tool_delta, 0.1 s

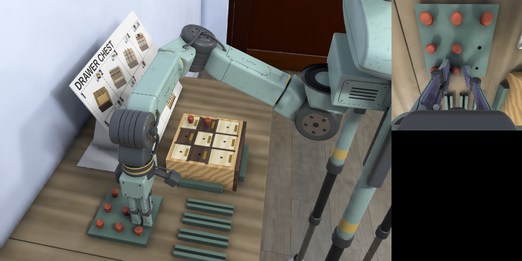R -115 684 517, 0 100 0, 21 0 98, 29. Base. Camera 720, 0 65 76, 100 0 0

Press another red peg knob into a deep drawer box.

R500500500500500501479 B500500500
